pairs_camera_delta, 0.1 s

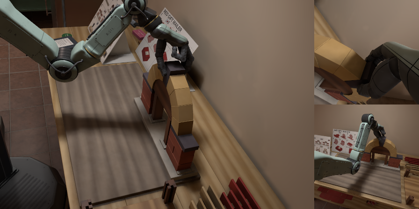R 58 -119 1077, 7 98 18, 94 -12 30, 49, tips 19 21 149, 31 89 150, 9 89 150, -13 52 67. Base. Camera 926, 12 -76 -64

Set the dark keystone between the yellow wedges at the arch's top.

position x=+0 y=+1 z=+0 grip=-15 thumb thumb_x=+1 thumb_y=+22 thumb_z=-4 index index_x=-1 index_y=-11 index_z=-2 middle middle_x=+0 middle_y=-11 middle_z=-3 ring ring_x=+0 ring_y=+0 ring_z=+0 | base forward=+0 left=+0 turn_left=+0.0
